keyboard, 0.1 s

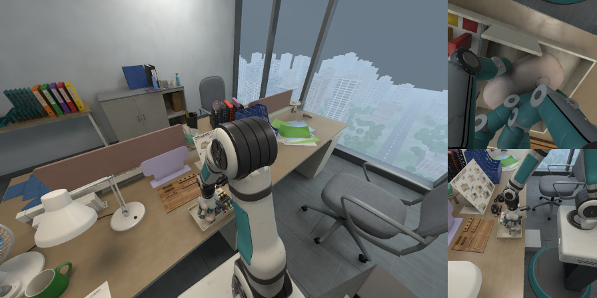R -73 744 441, 0 100 0, -100 0 -8, 58, tips 0 -33 146, -20 7 91, 23 32 147, -22 33 147, 14 4 117. Base. Camera 1550, 0 60 80, 100 0 0

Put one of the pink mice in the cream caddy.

> f5 x15
